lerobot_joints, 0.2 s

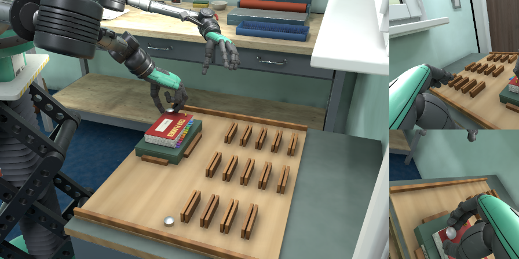R joints 93 35 -117 120 33 -62 93, 424 -30 85, 3 0 -100, 97 24 3, 24, tips 15 28 124, 24 66 125, 6 67 126, -10 40 64, -21 38 57. L joints 62 39 -67 57 141 -60 -63, 573 128 136, -14 -61 -78, -55 71 -45, 96, tips 15 12 123, 21 -106 124, 4 -106 125, -13 -107 122, -28 -104 102. Torso joints 323. Base. Camera 446 -974 580, 5 86 -52, 100 -6 0
{"right_j1.pos": 93.5, "right_j2.pos": 35.0, "right_j3.pos": -117.2, "right_j4.pos": 119.8, "right_j5.pos": 33.4, "right_j6.pos": -62.1, "right_j7.pos": 92.6, "right_grip.pos": 25, "right_thumb_x.pos": 15.0, "right_thumb_y.pos": 27.6, "right_thumb_z.pos": 123.9, "right_index_x.pos": 23.7, "right_index_y.pos": 66.0, "right_index_z.pos": 125.1, "right_middle_x.pos": 5.8, "right_middle_y.pos": 66.9, "right_middle_z.pos": 125.5, "right_ring_x.pos": -9.8, "right_ring_y.pos": 40.0, "right_ring_z.pos": 64.4, "right_little_x.pos": -21.3, "right_little_y.pos": 38.4, "right_little_z.pos": 57.4, "left_j1.pos": 61.8, "left_j2.pos": 38.9, "left_j3.pos": -67.0, "left_j4.pos": 56.9, "left_j5.pos": 141.1, "left_j6.pos": -59.7, "left_j7.pos": -63.4, "left_grip.pos": 100, "left_thumb_x.pos": 15.1, "left_thumb_y.pos": 12.0, "left_thumb_z.pos": 123.1, "left_index_x.pos": 21.1, "left_index_y.pos": -105.7, "left_index_z.pos": 124.2, "left_middle_x.pos": 4.0, "left_middle_y.pos": -106.2, "left_middle_z.pos": 125.3, "left_ring_x.pos": -12.5, "left_ring_y.pos": -106.9, "left_ring_z.pos": 121.6, "left_little_x.pos": -28.1, "left_little_y.pos": -104.4, "left_little_z.pos": 102.2, "t1.pos": 322.9, "forward.pos": 0.0, "left.pos": 0.0, "turn_left.pos": 0.0}

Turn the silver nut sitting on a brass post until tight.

{"right_j1.pos": 99.4, "right_j2.pos": 39.4, "right_j3.pos": -123.3, "right_j4.pos": 117.6, "right_j5.pos": 39.8, "right_j6.pos": -37.9, "right_j7.pos": 67.3, "right_grip.pos": 25, "right_thumb_x.pos": 15.2, "right_thumb_y.pos": 27.8, "right_thumb_z.pos": 124.0, "right_index_x.pos": 23.7, "right_index_y.pos": 67.0, "right_index_z.pos": 125.1, "right_middle_x.pos": 5.8, "right_middle_y.pos": 66.1, "right_middle_z.pos": 125.4, "right_ring_x.pos": -9.9, "right_ring_y.pos": 40.2, "right_ring_z.pos": 65.2, "right_little_x.pos": -20.9, "right_little_y.pos": 38.6, "right_little_z.pos": 58.7, "left_j1.pos": 61.7, "left_j2.pos": 38.7, "left_j3.pos": -67.0, "left_j4.pos": 56.5, "left_j5.pos": 141.1, "left_j6.pos": -59.8, "left_j7.pos": -63.6, "left_grip.pos": 100, "left_thumb_x.pos": 15.1, "left_thumb_y.pos": 12.0, "left_thumb_z.pos": 123.1, "left_index_x.pos": 21.1, "left_index_y.pos": -105.7, "left_index_z.pos": 124.2, "left_middle_x.pos": 4.0, "left_middle_y.pos": -106.2, "left_middle_z.pos": 125.3, "left_ring_x.pos": -12.5, "left_ring_y.pos": -106.9, "left_ring_z.pos": 121.6, "left_little_x.pos": -28.1, "left_little_y.pos": -104.4, "left_little_z.pos": 102.2, "t1.pos": 324.2, "forward.pos": 0.0, "left.pos": 0.0, "turn_left.pos": 0.0}
